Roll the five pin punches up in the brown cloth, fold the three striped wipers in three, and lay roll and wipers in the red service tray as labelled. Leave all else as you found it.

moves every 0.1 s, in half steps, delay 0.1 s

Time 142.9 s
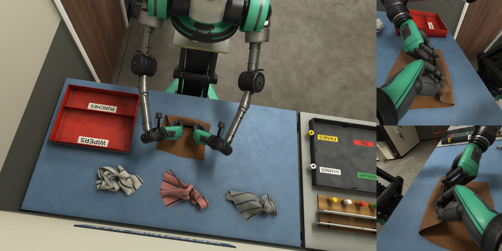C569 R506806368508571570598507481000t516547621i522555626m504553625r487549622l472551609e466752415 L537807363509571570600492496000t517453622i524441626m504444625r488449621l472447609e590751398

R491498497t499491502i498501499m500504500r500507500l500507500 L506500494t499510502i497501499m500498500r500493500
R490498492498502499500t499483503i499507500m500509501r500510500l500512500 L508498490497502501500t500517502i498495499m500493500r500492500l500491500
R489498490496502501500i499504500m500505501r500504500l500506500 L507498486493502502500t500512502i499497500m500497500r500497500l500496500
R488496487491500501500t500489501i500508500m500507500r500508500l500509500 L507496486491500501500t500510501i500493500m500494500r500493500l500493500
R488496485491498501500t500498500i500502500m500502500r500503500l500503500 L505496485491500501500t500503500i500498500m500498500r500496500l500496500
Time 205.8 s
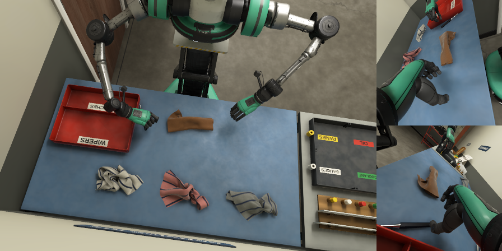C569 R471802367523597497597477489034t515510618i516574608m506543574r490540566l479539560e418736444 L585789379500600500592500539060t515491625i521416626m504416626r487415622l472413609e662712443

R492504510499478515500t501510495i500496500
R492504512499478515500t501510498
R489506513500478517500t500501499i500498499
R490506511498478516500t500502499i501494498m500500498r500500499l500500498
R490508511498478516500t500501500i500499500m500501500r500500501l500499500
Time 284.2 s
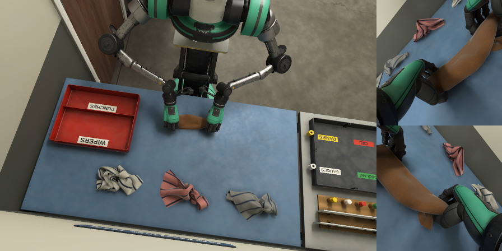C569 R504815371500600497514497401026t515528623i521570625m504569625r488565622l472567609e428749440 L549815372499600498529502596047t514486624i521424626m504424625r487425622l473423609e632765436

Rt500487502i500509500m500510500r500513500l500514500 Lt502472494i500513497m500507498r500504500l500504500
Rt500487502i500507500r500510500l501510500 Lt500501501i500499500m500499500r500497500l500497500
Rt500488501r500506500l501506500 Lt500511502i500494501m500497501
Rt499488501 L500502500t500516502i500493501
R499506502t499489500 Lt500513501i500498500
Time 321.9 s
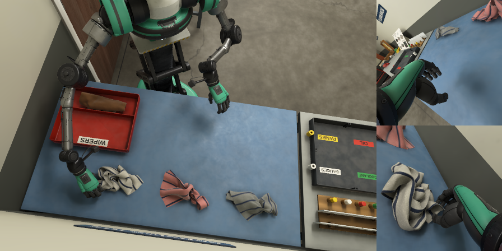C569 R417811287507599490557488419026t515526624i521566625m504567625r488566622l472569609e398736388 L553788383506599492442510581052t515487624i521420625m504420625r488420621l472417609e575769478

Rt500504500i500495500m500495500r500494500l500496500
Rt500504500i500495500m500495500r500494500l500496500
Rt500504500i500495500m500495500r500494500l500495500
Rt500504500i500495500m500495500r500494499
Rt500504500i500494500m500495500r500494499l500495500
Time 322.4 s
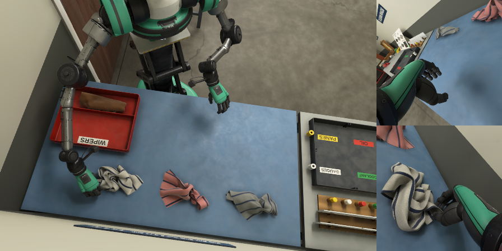C569 R417810287507599490557488419011t515532624i521558626m504558625r488555622l472560609e398736388 L553788383506599492442510581052t515487624i521420625m504420625r488420621l472417609e575769478

Rt500504500i500494500m500495500r500494500l500495500
Rt500504500i500494500m500495500l500495500
Rt500505500i500494499m500495500r500495500l500495500
Rt500505500i500494498m500495500l500495500
Rt500505500m500495500l501495500
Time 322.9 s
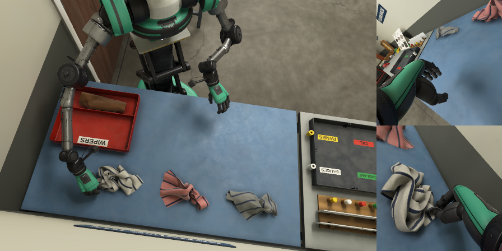C569 R417810287507599490557488419000t515537625i521551626m504551625r487548622l472553609e398736388 L553788383506599492442510581052t515487624i521420625m504420625r488420621l472417609e575769478

Rt500507500m500496500
Rt500508500
Rt501510496i499495498m500497498l500499500
Rt502518493i498490497m501494497
Rt503526490i498485494m501492496
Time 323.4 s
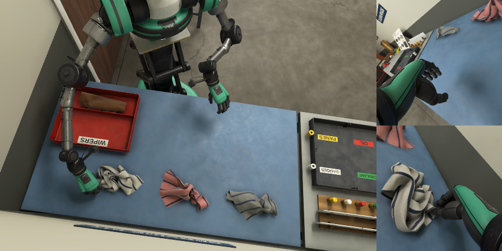C569 R417810287507599490557488419000t514539626i521551626m504548626r488547622l473549609e398736388 L553788383506599492442510581052t515487624i521420625m504420625r488420621l472417609e575769478

hold
hold
hold
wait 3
R502490501 L502498501500502500500
R503480503498498499500 L504496501498506499500
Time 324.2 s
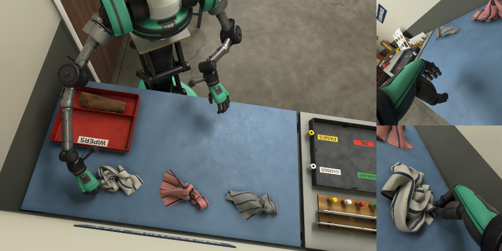C569 R417810287507599490557488419000t515542625i524550626m504548626r488547622l472549609e398736388 L553788383506599492442510581052t515487624i521420625m504420625r488420621l472417609e575769478

R506462506496498499500 L506496502496510499500
R511448510494500498500 L508494503494514498500
R514438513493500495500e452460521 L509492503494518498500
R516438516493500495500 L509490503494518498500
R516438514496500494500 L509492503495518496500
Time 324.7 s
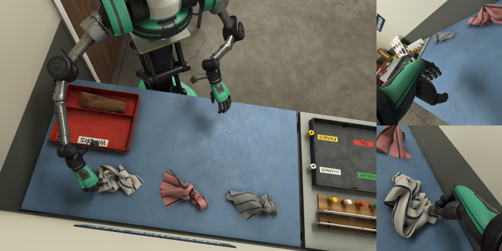C569 R420799289509599486557483420000t515542625i524550626m504548626r488547622l472549609e389730392 L555787384507599488452514587052t515487624i521420625m504420625r488420621l472417609e578767482

R518440515495500496500 L510492501495518496500i500499500m500499500r500499500
R520440515495500496500 L510494501494518498500
R521442518495500496500 L510494501494516500500l500499500
R524440517496500494500 L511492500496516501500
R526440517495500496500 L511492500496516499500t500501500
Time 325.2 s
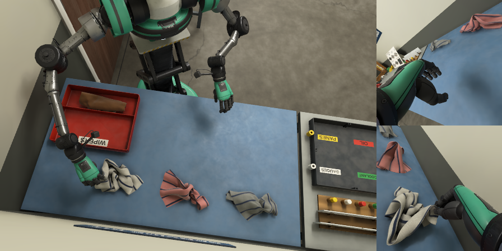C569 R425783293512597481557477421000t515542625i524550626m504548626r488547622l472549609e381721397 L557785384506598482466519592052t515487624i521420625m504419625r488419621l472417609e584764488

R526442517495502496500 L509492499494516498500
R527444520495502496500 L509494499494516500500i500499500r500499500
R529442521495502496500 L511494500494516500500
R531442521495500496500 L511494500496516499500m500499500l500499500
R533444522495500496500 L511494500496516499500
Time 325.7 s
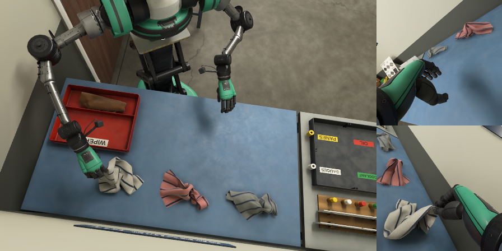C569 R432768298515596476555472421000t515542625i524550626m504548626r488547622l472549609e376715402 L560783383504597477480524595054t514487624i521419625m504419625r487418621l472417609e588760493

R533446522495500496500 L511494500494516498500t501501500
R534448523495502496500 L511494500494514500500
R534448523495502496500 L509492499494516500500i500499500r500499500
R536450525496500494500 L509492499496516501500
R536452523496500494500 L509494499496516499500t500501500m500499500
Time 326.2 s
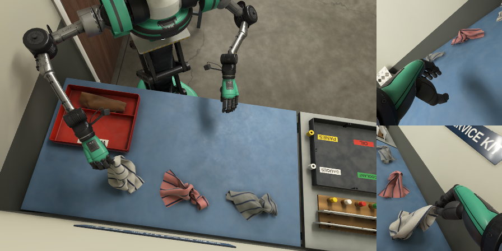C569 R442753304519594471553466422000t515542625i524550626m504548626r488547622l472549609e373710407 L562782383501596471495529596055t515488624i521418625m504418625r487418621l472416609e593754498

R538454524495500496500 L509494499496514499500
R538456524495502496500 L511494500496514501500l500499500
R538456524495502496500 L511494500496514501500
R540456525495500496500 L509492499496514501500i500499500r500499500
R542458525495500496500 L509492499496514501500
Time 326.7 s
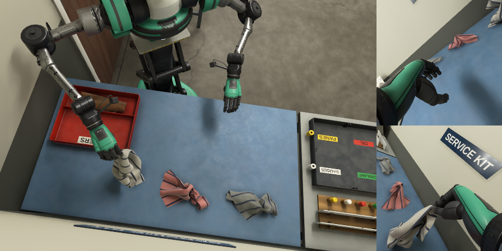C569 R451743310521592467551461423000t515541625i524550626m504548626r488547622l472549609e372708408 L564780382498595468507532595056t515489624i521418625m504418625r487417621l472415609e596750500

R544460526495502496500 L509494499495514502500t500501500m500499500
R546460527495502496500 L508494501495514502500
R547460529493500495500 L508494501496514501500l501499500
R547460529493500495500 L509494499496512501500
R547464529494502498500 L509492499496512501500
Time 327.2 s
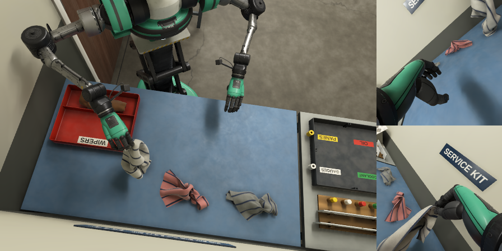C569 R462732317524589462548455425000t515541625i524550626m504548626r488547622l472549609e373708407 L567779382493593465518536592058t515489624i521417625m504417625r487417621l472414609e599744502

R550464528494502498500 L509492499495514502500
R551466529495500496500 L509494499496514501500t500501500i500499500m500499500r500499500
R551468530495500496500 L509494499496514501500
R548470532495502496500 L509494499496514501500
R548472534495502496500e520506473 L509492499495514502500e509482499
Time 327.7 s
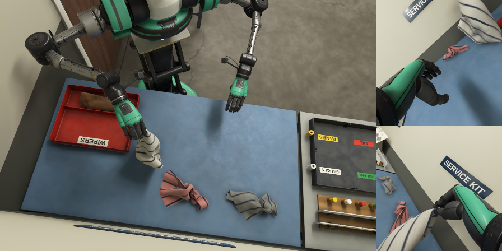C569 R475723324526587457546450427000t515541625i524550626m504548626r488547622l472549609e376711402 L569777382488592462528540587059t515490624i521416625m504416625r487416621l473414609e601740502

R549472534495502496500 L509492499495512502500e507484498
R549474534494500498500 L509492499495514502500
R549476534496502499500 L509492499495514502500
R549478536497502497500 L509492499495514502500
R550478539497502497500 L510492497495514502500
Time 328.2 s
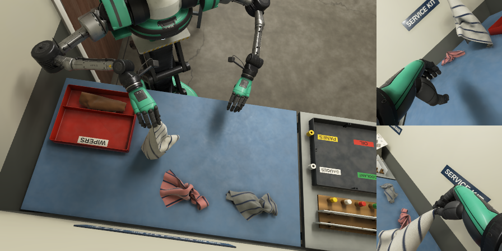C569 R488717333528584453543446428000t515541625i524550626m504548626r488547622l472549609e383713394 L571775381481590460538544581059t515490624i521416625m504416625r487416621l473414609e602737502

R550480539496502499500 L510490497495516502500
R549482541496502499500 L509490499495516502500
R547484540496502499500 L509492499497514503500
R544486537496502499500 L507492498497512503500
R534490529 L505492498497510501500
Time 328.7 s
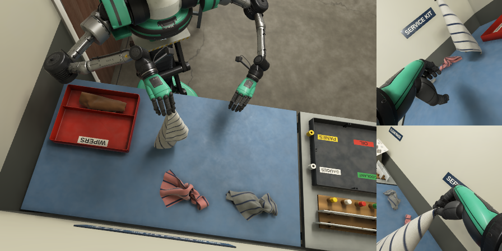C569 R500712343528582450541442429000t515541625i524550626m504548626r488547622l472549609e394716385 L573773380474587459547549574059t515490624i521416625m504416625r487416621l473414609e601740500

R522492521499500497500 L504496499497506501500
R509496510
hold
hold
R500500500
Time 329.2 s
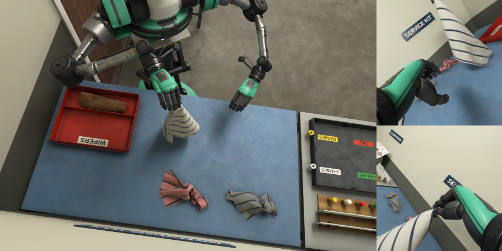C569 R504711347529581449540441430000t515541625i524550626m504548626r488547622l472549609e400717381 L574772380471587459549550571059t515490624i521416625m504416625r487416621l473414609e601742499

hold
hold
hold
hold
hold
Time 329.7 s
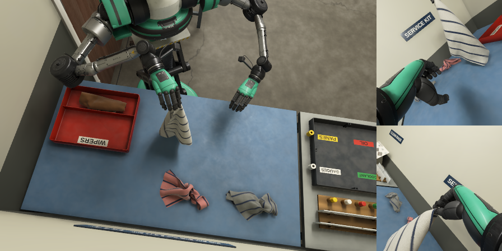C569 R504711346529581449540441430000t515541625i524550626m504548626r488547622l472549609e400717381 L574772380472587459549550572059t515490624i521416625m504416625r487416621l473414609e601742499

hold
hold
hold
hold
hold
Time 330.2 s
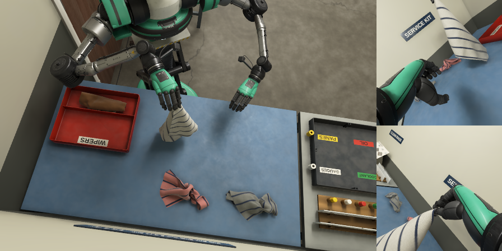C569 R504711346529581449540441430000t515541625i524550626m504548626r488547622l472549609e400717381 L574772380472587459549550572059t515490624i521416625m504416625r487416621l473414609e601742499

hold
hold
hold
hold
hold
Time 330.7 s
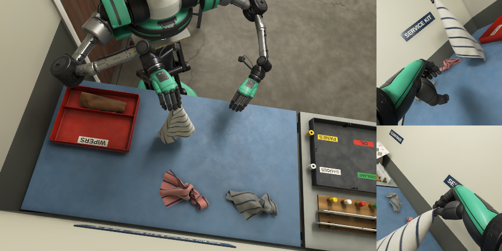C569 R504711346529581449540441430000t515541625i524550626m504548626r488547622l472549609e400717381 L574772380472587459549550572059t515490624i521416625m504416625r487416621l473414609e601742499

hold
hold
hold
hold
hold
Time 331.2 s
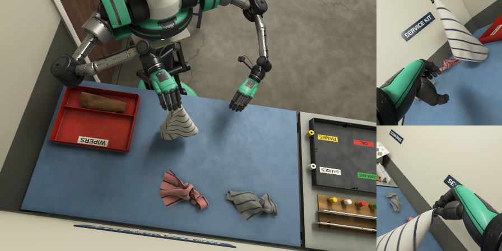C569 R504711346529581449540441430000t515541625i524550626m504548626r488547622l472549609e400717381 L574772380472587459549550572059t515490624i521416625m504416625r487416621l473414609e601742499

hold
hold
hold
hold
hold
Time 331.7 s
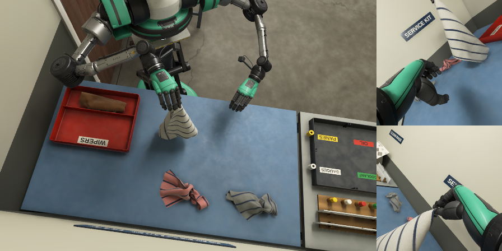C569 R504711346529581449540441430000t515541625i524550626m504548626r488547622l472549609e400717381 L574772380472587459549550572059t515490624i521416625m504416625r487416621l473414609e601742499

hold
hold
hold
hold
hold
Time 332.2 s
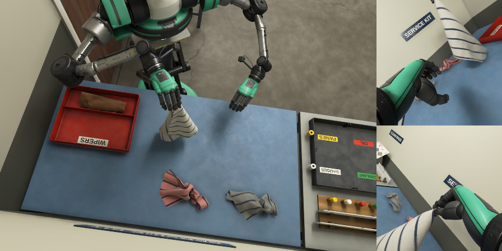C569 R504711346529581449540441430000t515541625i524550626m504548626r488547622l472549609e400717381 L574772380472587459549550572059t515490624i521416625m504416625r487416621l473414609e601742499

hold
hold
hold
hold
hold
